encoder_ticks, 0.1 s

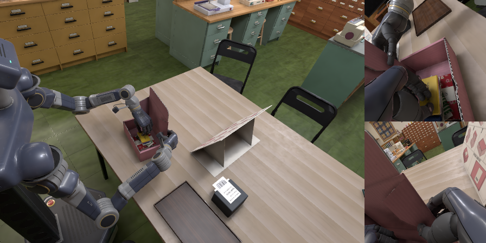R joints 33 33 -39 83 69 -54 25, 593 -60 121, 2 91 -42, 100 -2 0, 6, tips 15 38 123, 21 59 125, 4 60 125, -13 59 122, -27 60 110. L joints 23 48 -50 85 60 -84 -35, 512 39 66, 1 0 -100, -32 95 0, 10, tips 16 -36 123, 21 -60 125, 4 -62 125, -12 -63 122, -28 -65 109. Torso joints 467. Base. Camera 197 -702 992, 43 55 -71, 85 -52 11
2419,2418,1599,2992,2834,1429,2336,6,15,38,123,21,59,125,4,60,125,-13,59,122,-27,60,110,2314,2589,1483,3012,2730,1095,1651,10,16,-36,123,21,-60,125,4,-62,125,-12,-63,122,-28,-65,109,467,0,0,2048

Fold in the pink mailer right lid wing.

2441,2417,1585,2999,2843,1424,2334,5,15,39,123,21,60,124,4,60,124,-13,59,121,-27,61,110,2315,2584,1480,3007,2727,1096,1648,14,16,-34,124,21,-62,125,4,-62,125,-12,-63,122,-28,-65,109,466,0,0,2048
